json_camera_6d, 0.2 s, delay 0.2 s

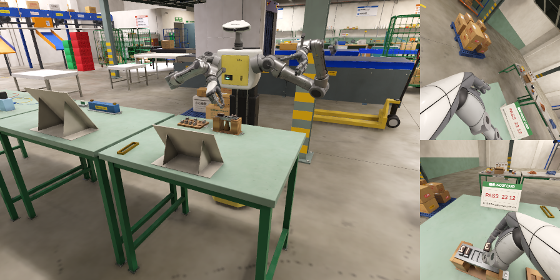R 68 -207 1457, 52 84 17, -47 44 -76, 11, tips 16 32 134, 17 69 135, 7 49 68, -12 46 60. L 431 -410 1347, -88 38 -30, -48 -68 55, 104, tips 9 10 133, 25 -112 135, 6 -113 135, -11 -113 131. Base. Camera 540, -2 -92 -39
{"right": {"position": [0.068, -0.207, 1.457], "rotation": [0.714, -0.316, -0.625, -0.471, 0.443, -0.763], "gripper": 0.011, "thumb": [0.016, 0.032, 0.134], "index": [0.017, 0.069, 0.135], "middle": [0.007, 0.049, 0.068], "ring": [-0.012, 0.046, 0.060]}, "left": {"position": [0.431, -0.410, 1.347], "rotation": [-0.004, -0.629, -0.777, -0.481, -0.680, 0.553], "gripper": 0.104, "thumb": [0.009, 0.010, 0.133], "index": [0.025, -0.112, 0.135], "middle": [0.006, -0.113, 0.135], "ring": [-0.011, -0.113, 0.131]}, "base": [0.000, 0.000, 0.000]}

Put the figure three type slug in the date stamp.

{"right": {"position": [0.104, -0.186, 1.446], "rotation": [0.725, -0.289, -0.625, -0.473, 0.451, -0.757], "gripper": 0.000, "thumb": [0.017, 0.047, 0.130], "index": [0.019, 0.054, 0.130], "middle": [0.007, 0.049, 0.069], "ring": [-0.012, 0.046, 0.060]}, "left": {"position": [0.430, -0.410, 1.347], "rotation": [-0.005, -0.630, -0.777, -0.480, -0.680, 0.555], "gripper": 0.104, "thumb": [0.009, 0.010, 0.133], "index": [0.025, -0.112, 0.135], "middle": [0.006, -0.113, 0.135], "ring": [-0.011, -0.113, 0.131]}, "base": [0.000, 0.000, 0.000]}
